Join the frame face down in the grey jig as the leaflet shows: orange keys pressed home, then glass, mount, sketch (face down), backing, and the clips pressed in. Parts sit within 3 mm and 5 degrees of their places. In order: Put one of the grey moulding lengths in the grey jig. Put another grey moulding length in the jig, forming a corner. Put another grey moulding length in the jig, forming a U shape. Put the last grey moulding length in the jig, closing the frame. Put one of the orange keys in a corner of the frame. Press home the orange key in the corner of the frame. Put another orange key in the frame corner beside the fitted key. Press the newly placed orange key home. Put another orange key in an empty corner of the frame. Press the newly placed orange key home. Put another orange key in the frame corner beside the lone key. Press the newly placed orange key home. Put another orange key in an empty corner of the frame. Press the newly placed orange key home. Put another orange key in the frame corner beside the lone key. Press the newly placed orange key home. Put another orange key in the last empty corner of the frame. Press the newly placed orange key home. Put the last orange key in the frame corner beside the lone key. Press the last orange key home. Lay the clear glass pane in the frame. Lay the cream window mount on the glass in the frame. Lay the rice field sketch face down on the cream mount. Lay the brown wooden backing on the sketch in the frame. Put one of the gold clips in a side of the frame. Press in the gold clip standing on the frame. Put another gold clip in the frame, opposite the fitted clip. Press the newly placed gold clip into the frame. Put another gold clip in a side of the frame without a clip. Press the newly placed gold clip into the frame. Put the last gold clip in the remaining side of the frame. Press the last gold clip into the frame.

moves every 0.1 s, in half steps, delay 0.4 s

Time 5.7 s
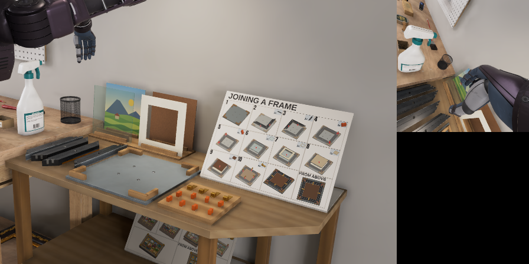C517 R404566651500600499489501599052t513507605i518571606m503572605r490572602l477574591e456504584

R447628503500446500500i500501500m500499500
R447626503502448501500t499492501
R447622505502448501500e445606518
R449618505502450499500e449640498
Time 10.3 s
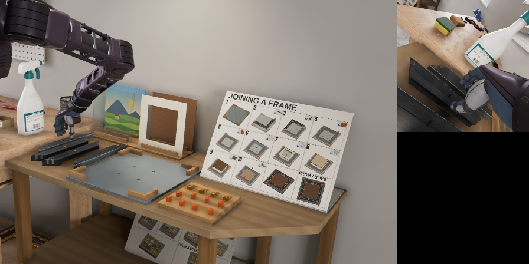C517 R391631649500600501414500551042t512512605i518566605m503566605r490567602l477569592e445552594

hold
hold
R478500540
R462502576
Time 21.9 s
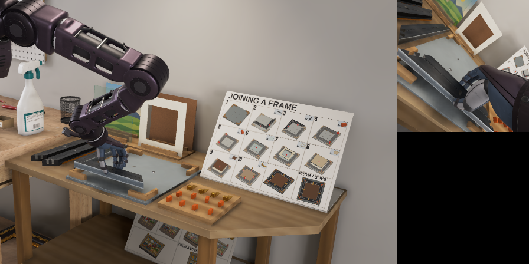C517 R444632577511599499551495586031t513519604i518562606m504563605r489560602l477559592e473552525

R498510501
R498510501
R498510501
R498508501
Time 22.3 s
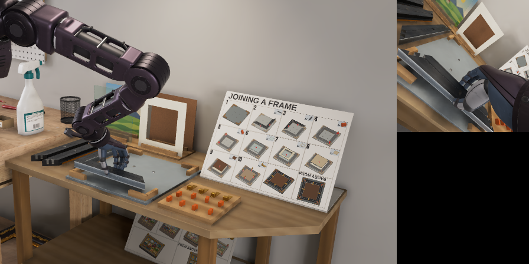C517 R444633578509600500550495586031t513519604i518562606m504563605r489560602l477559592e474551525

R496508501
R496510501
R498510501
R498510499
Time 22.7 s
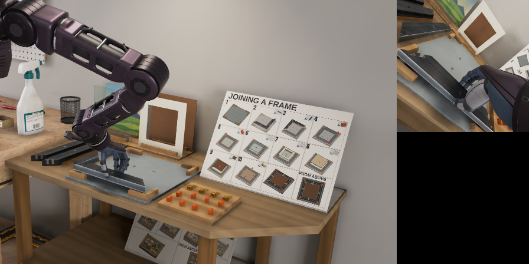C517 R445635578510600500550495586031t513519604i518562606m504563605r489560602l477559592e473553525

R498510499
R496510499
R498508501
hold
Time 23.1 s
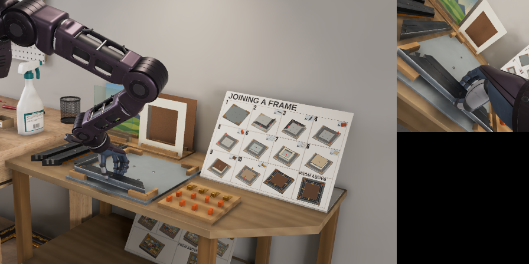C517 R444637578510600500550495586031t513519604i518562606m504563605r489560602l477559592e473554526

hold
R498498501
hold
R498500501
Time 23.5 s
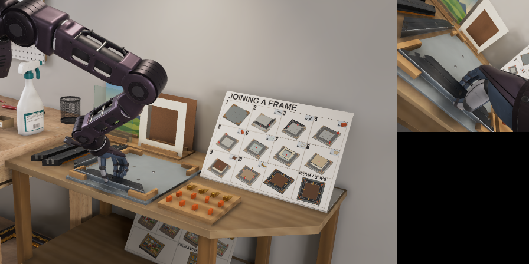C517 R444639578510600500550495586031t513519604i518562606m504563605r489560602l477559592e472555526

hold
Rt502517495i499489497m500493497r501499500
Rt501507499i500495499m500497499r500499500
Rt500499500i500501500m500501500r500501500l500501500
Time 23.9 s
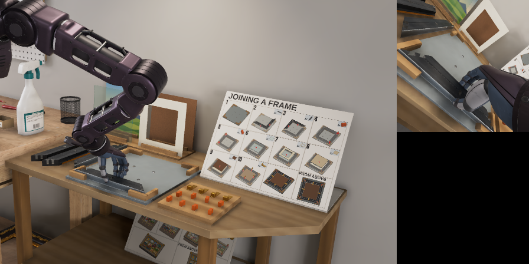C517 R444639578510600500550495586031t513519604i518562606m504563605r489560602l477559592e472555526

Rt500497500i500503500m500503500r500503500l500503500
Rt500496500i500504500m500505500r500505500l500505500
Rt500496500i500504500r500505500l500505500
R498500501t500496500i500502500m500501500r500504500l500507500
Rr500503500
Ri500499500
hold
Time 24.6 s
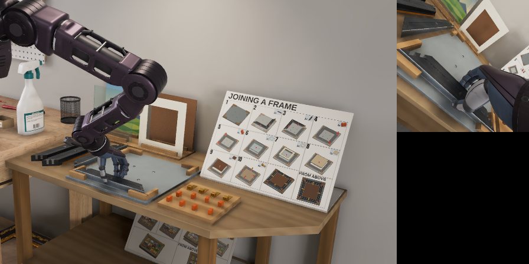C517 R444639577510600500550495586039t513515604i518566605m504567605r490563602l477563592e472555526

hold
R494472508500494500500
R485448521498484501500
R462454555499462502500
R440480587499438504500
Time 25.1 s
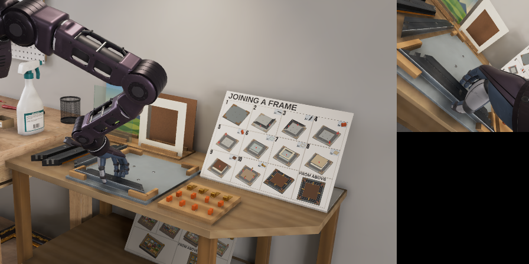C517 R444639577510600500550495586042t513512604i518567605m504567605r489567602l476568592e472555526

R427496605499424504500
R424500610499418504500
R423500613497418505500e493514590
R423500613497416505500
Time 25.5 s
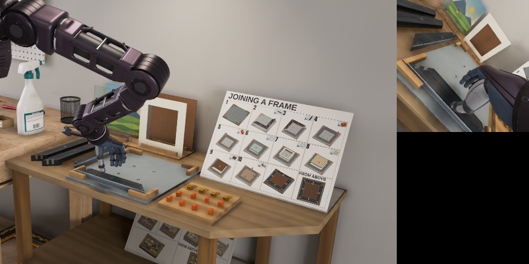C517 R439632584509600501534496594042t513512604i518567605m504567605r489567602l476568592e473552526

R423498613497418505500
R424498608495420506500
R434496595497432503500
R447496576499446502500e459438637
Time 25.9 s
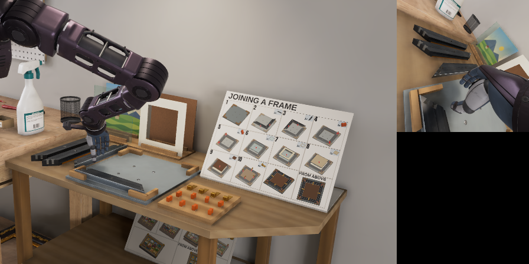C517 R425632605505600503481498598042t513512604i518567605m504567605r489567602l477568592e472557539

R455498559497454503500e443422638
R463500553498460501500e418406645
R476502545499472498500e409418623
R486506531501482498500e426446580
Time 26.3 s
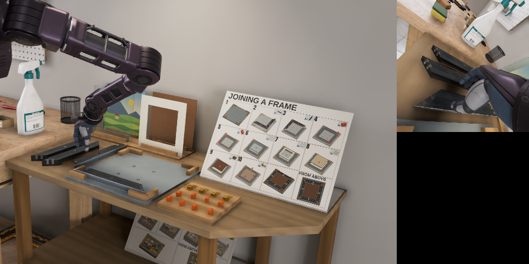C517 R411632625501600502436499576042t513512604i518567605m504567605r489567602l477568592e467553566

R487510519500486500500e454484541
R486512515498486501500e471508521
R487512512498486499500e481518512
Re488510508
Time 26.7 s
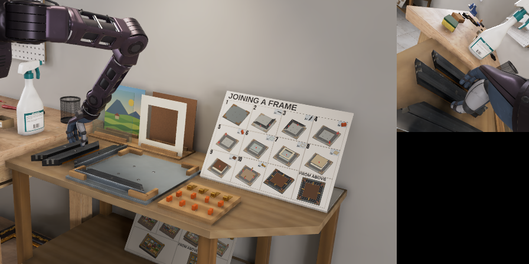C517 R405633635500600501419499559042t513512604i518567605m504567605r489567602l477568592e453537592

R494504502
hold
hold
hold
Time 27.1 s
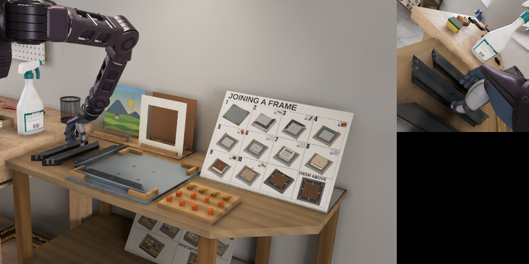C517 R403635638500600500414500551042t513512604i518567605m504567605r489567602l477568592e446536599

hold
R498498499
R497498497
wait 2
R499500498
R499514498
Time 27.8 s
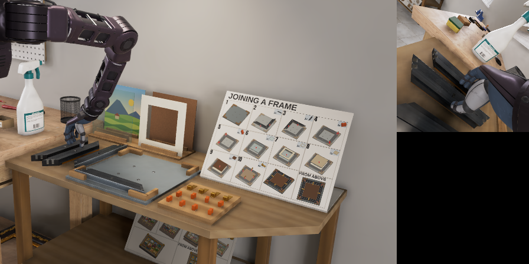C517 R402635638500600500414500551042t513512604i518567605m504567605r489567602l477568592e445537599

R499528496
R497534497500502500500
R498530499
R498518499
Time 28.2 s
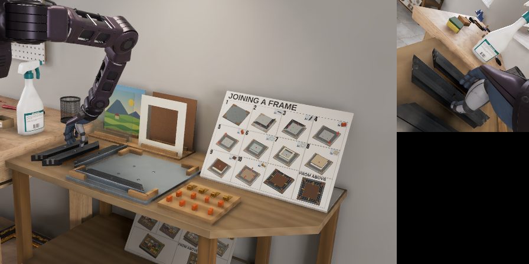C517 R402636638500600500414500551042t513512604i518567605m504567605r489567602l477568592e445537599

hold
hold
R499500498
hold
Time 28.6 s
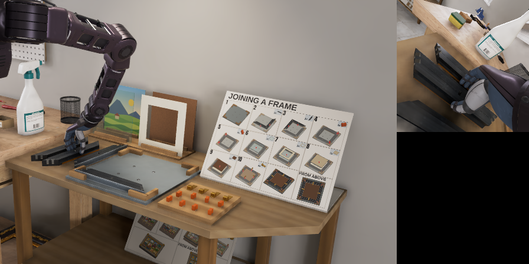C517 R403642638500600500414500551042t513512604i518567605m504567605r489567602l477568592e444542598

Rt500511500i500489500m500489500r500489500l500489500
Rt500506500i499497500m500499500r500495500l500495500
Ri500496500m500497500r500497500
Rt500506499i500496499l501496500
Rt501514497i500490498m500495499r500499500
Rt502522494i499487497m500494499r500497500
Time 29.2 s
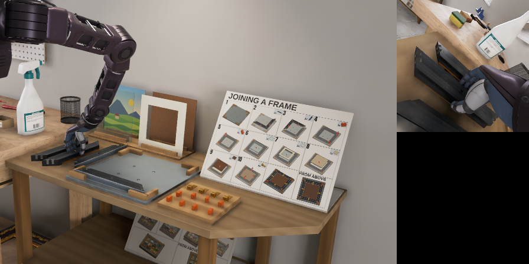C517 R403642638500600500414500551038t513514604i518564606m504565605r489564602l476566592e444543598

Rt502522494i499487497
Rt501522494i499486497m500493499r500496499l500499500
Rm500493498
hold
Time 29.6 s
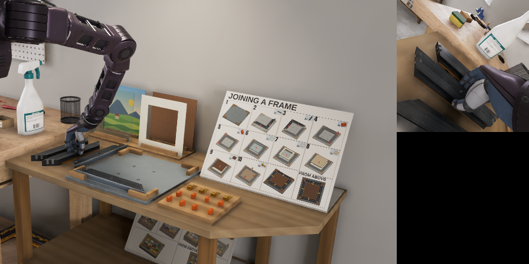C517 R403642638500600500414500551032t513517605i518562605m503562605r489562602l477559592e444543598

hold
R498464499
R501432496
R522428483
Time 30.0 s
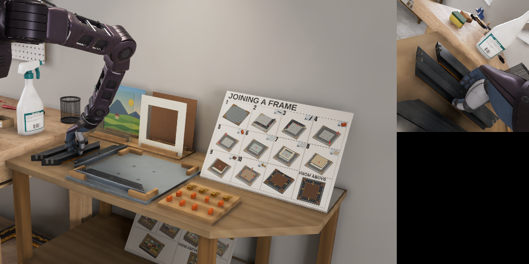C517 R403642638500600500414500551031t513517604i517561606m503561605r489561602l477557592e444543598

R548448465
R578472446498498501500
R599488433
R609498426500498500500
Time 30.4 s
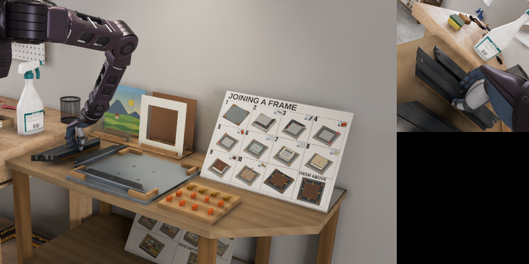C517 R403636638500600500414500551031t513517604i517561606m503561605r489561602l477557592e446537598

R606502429500498500500
R574514447e545518433
R541524469e524530455
R515520487
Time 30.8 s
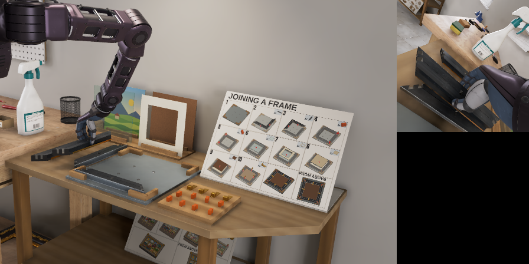C517 R417629629500600500414500551031t513517604i517561606m503561605r489561602l477557592e458530589

hold
Rt500522494
R498498501
hold
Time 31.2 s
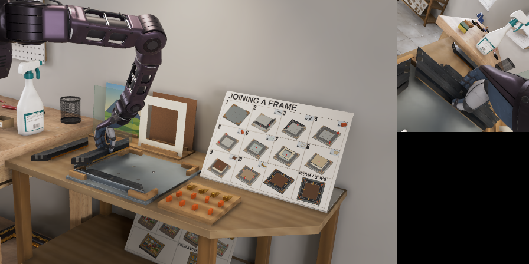C517 R433632618500600500413499550031t513517604i517561606m503561605r489561602l477557592e468533574

hold
hold
R498498501
hold
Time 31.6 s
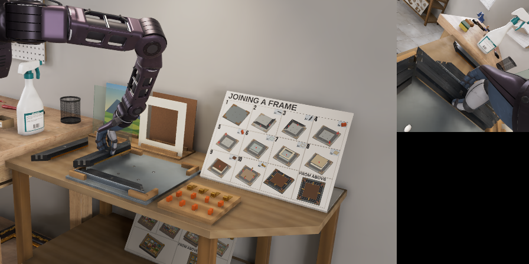C517 R434633618500600500413500550031t513517604i517561606m503561605r489561602l477557592e468535574

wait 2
R498498499500498500500
R498498499499496502500t499522494i500487497
R498500501
R498504501
R498506499e501512496
R499506498e502514493
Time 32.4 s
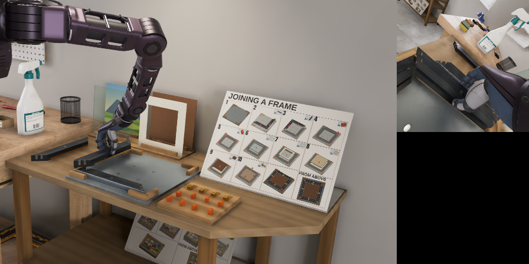C517 R434633618500600500413500549031t513517604i517561606m503561605r489561602l477557592e468535574

R501506496e503514491
R501506498e503512491
R501504498e502510493
R501504498e502510493
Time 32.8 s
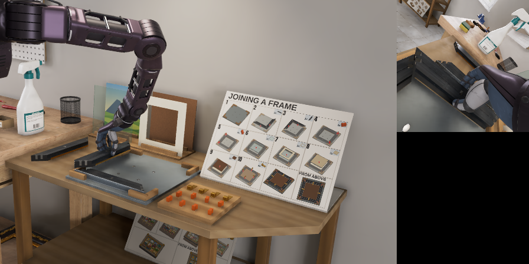C517 R434634618499600499412499548031t512517604i517561606m503561605r489561602l477557592e468536574

R499506498e501510496
R499508498e502514491
R499512498
R498516499
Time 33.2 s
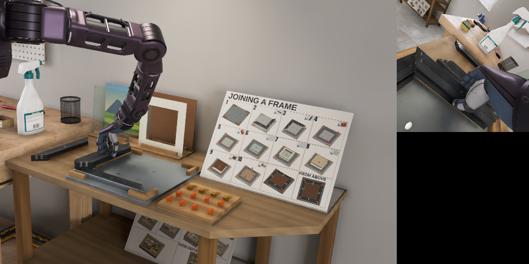C517 R434635618499600499413499548031t512517604i517561606m503561605r489561602l477557592e469538572

R498500501500500500500
R499498498
Rt501523493i500488497m500495499r501498500
hold
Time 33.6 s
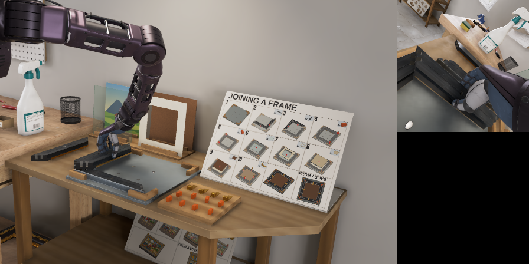C517 R434636618498600500413499549031t512517604i517560605m503561605r489561602l477557592e469540571

hold
hold
R498500499499500498500
R495496497498502494500
